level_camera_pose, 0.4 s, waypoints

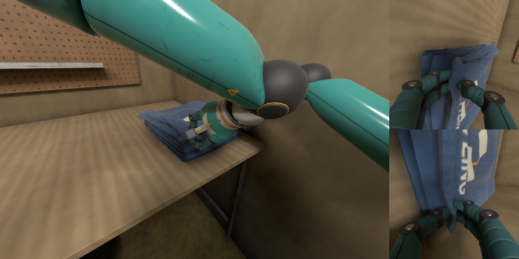R 144 182 445, -38 63 68, -41 -77 49, 2, tips 0 -14 145, 12 5 148, -12 6 147. L -2 181 322, -44 64 63, -42 -77 49, 1, tips 0 8 145, 12 -11 146, -12 -9 146. Base. Head -6 27. Camera 269, 0 46 89, 100 0 0
R536546361462563568459423549002t500500500i500500500m500500500 L500545330456564563458423549001t500500500i500500500m500500500 B500500500 E500500

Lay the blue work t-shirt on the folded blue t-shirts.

R536544362463563568459423549062t500472500i500533499m500534499 L499544331456564563458423549064t500534500i500471500m500470500 E501500
